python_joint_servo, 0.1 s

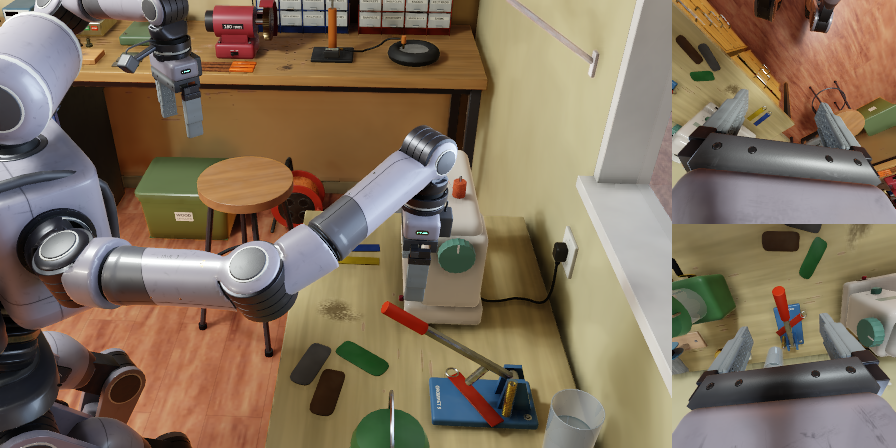R joints 105 58 -81 58 -93 115 -140, 477 -509 298, -3 3 -100, 64 77 0, 94. L joints 137 3 -96 77 137 -98 75, 341 -21 408, 0 0 -100, 0 100 0, 94. Torso joints 276. Camera -109 -1095 950, 49 66 -57, 80 -60 0
right.servo_j([1.840, 1.009, -1.414, 1.006, -1.625, 2.003, -2.439])
right.gripper.move(0.094)
left.servo_j([2.400, 0.058, -1.676, 1.352, 2.390, -1.704, 1.304])
left.gripper.move(0.094)
torso.move(0.276)

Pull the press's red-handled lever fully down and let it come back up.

finish()
